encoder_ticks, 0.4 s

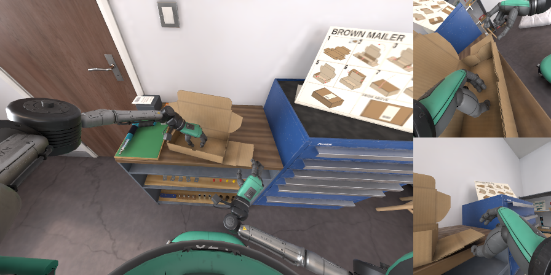R joints 9 30 -69 94 -81 -95 148, 404 -149 821, 93 -7 -35, 22 -66 72, 61, tips 15 9 124, 23 84 125, 6 85 125, -10 40 66, -22 39 60. L joints 82 28 -115 62 -34 42 94, 531 79 798, 1 -8 -100, -7 99 -8, 28, tips 16 -26 123, 23 -69 125, 6 -69 125, -10 -41 66, -21 -40 59. Torso joints 298. Base. Head 3 45. Camera 107 5 1350, 65 4 -76, 5 -100 0
2156,2385,1259,3112,1129,963,3737,61,15,9,124,23,84,125,6,85,125,-10,40,66,-22,39,60,2985,2367,741,2751,1664,2525,3121,28,16,-26,123,23,-69,125,6,-69,125,-10,-41,66,-21,-40,59,298,0,0,2048,2084,2564

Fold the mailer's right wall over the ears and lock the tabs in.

2158,2384,1261,3111,1135,968,3735,61,15,9,124,23,84,125,6,85,125,-10,41,66,-21,39,60,2963,2359,749,2729,1670,2529,3099,31,15,-24,124,23,-69,125,6,-69,125,-10,-41,65,-22,-40,58,297,0,0,2048,2083,2564
